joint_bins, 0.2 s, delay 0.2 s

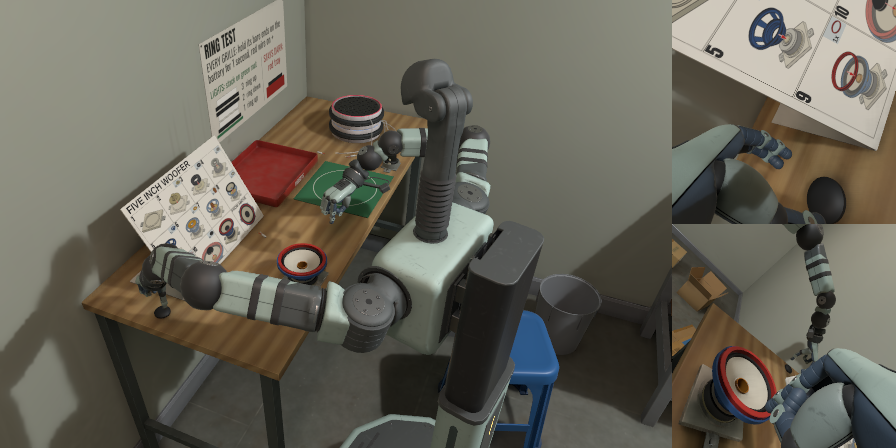R joints 103 75 77 119 36 -30 -108, 421 -173 159, 7 33 -94, 20 92 34, 0, tips 18 37 68, 14 40 105, 5 36 62, -9 34 56. L joints 104 32 49 66 29 -6 -57, 670 251 54, -1 -1 -100, -98 21 1, 56, tips 13 -5 105, 20 -74 106, 5 -74 105, -8 -34 56. Torso joints 690. Base. Camera -297 824 1089, 46 -65 -61, -81 -58 1

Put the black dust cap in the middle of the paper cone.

128 128 128 128 128 128 128 0 128 128 128 128 128 128 128 128 128 128 128 128 120 126 127 124 122 130 128 177 128 128 128 128 128 128 128 128 128 128 128 128 128 128 128 128
